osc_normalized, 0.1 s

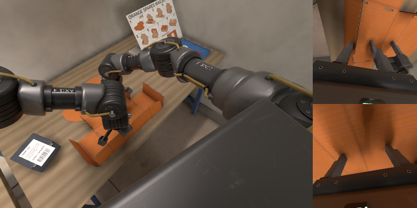R 569 -65 17, -7 25 -97, -96 -27 0, 98. L 449 -65 92, 37 -4 -93, 90 25 35, 58. Base. Camera 106 -39 687, 49 -30 -82, -53 -85 0

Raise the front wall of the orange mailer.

[0.000, 0.000, 0.000, 0.000, 0.000, 0.000, -0.80, 0.028, 0.005, -0.055, 0.000, 0.000, 0.000, 0.56, 0.000, 0.000, 0.000]
